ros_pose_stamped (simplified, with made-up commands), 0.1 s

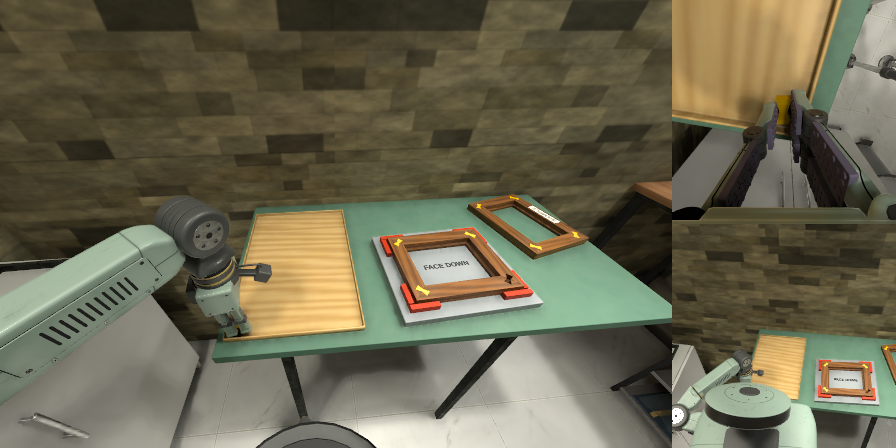R 533 126 32, 0 0 -100, -100 -9 0, 12. Base. Camera 240 -16 489, 77 -15 -62, -19 -98 0
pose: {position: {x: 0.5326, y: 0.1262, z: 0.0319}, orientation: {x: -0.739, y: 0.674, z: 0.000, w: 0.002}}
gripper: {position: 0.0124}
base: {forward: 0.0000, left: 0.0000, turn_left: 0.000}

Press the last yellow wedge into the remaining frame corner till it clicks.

pose: {position: {x: 0.5326, y: 0.1262, z: 0.0410}, orientation: {x: -0.739, y: 0.674, z: 0.000, w: 0.002}}
gripper: {position: 0.0070}
